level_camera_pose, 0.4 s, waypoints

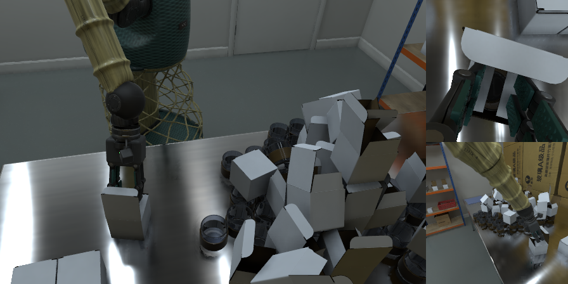R -182 650 532, -2 91 -42, -100 1 7, 37. Camera 768, 3 66 75, 100 -4 0
R455662383498591458400501507037

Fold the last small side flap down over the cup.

R454665383498591458400501507028
